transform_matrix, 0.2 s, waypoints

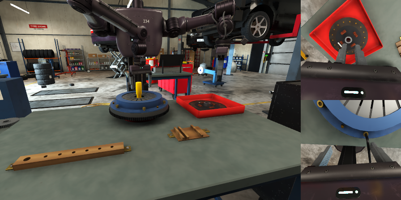R 246 -25 964, 0 3 -100, 14 -99 -3, 96. L 423 349 1047, 0 0 -100, 77 -63 0, 20. Base. Camera 1068 -154 1135, -93 21 -29, 22 98 -1
right matrix: 0.991 0.135 0.001 0.246 0.135 -0.990 0.029 -0.025 0.005 -0.029 -1.000 0.964; gripper: 0.096
left matrix: 0.634 0.774 0.001 0.423 0.774 -0.634 -0.001 0.349 0.000 0.001 -1.000 1.047; gripper: 0.020
base: 0.000 0.000 0.000

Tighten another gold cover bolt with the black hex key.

right matrix: 0.981 0.196 0.001 0.243 0.195 -0.981 0.019 0.010 0.004 -0.018 -1.000 0.963
left matrix: 0.634 0.774 0.001 0.423 0.774 -0.634 -0.001 0.351 -0.001 0.001 -1.000 1.045
